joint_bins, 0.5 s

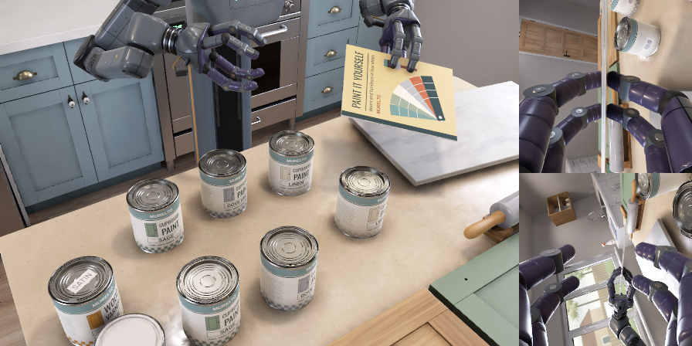R joints -28 36 33 131 -78 47 -32, 543 -251 1206, 77 63 -13, -27 13 -95, 70, tips 22 -44 176, 22 45 176, -22 44 175, -22 -44 176. L joints 17 61 -29 136 40 -35 37, 656 92 1153, 72 -61 -32, -38 4 -93, 0, tips 22 8 172, 22 -8 172, -22 -8 172, -22 8 172. Torso joints 689. Camera 1414 -781 1690, -67 42 -61, 53 85 0

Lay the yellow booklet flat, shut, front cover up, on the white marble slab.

128 127 129 128 129 129 127 118 128 128 128 128 128 128 128 128 128 128 128 128 43 154 190 131 73 141 166 1 128 128 128 128 128 128 128 128 128 128 128 128 128
